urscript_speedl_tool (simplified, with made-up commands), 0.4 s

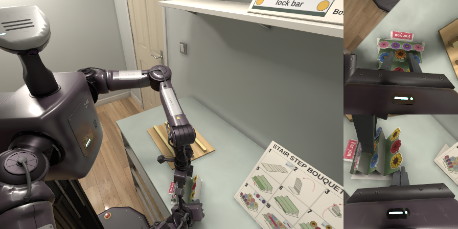R 75 762 418, 43 58 69, 89 -41 -21, 0. L 16 735 493, -3 100 0, 23 1 97, 39. Base. Camera 787, -2 59 81, 100 4 0

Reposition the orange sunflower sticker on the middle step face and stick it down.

right: speedl(in_tool([0.000, 0.000, 0.000, 0.00, 0.00, 0.00]), a=5)
right: rq_move(254)
left: speedl(in_tool([-0.001, 0.001, 0.012, 0.00, 0.02, 0.02]), a=5)
left: rq_move(140)
set_base([0.000, 0.000, 0.000])
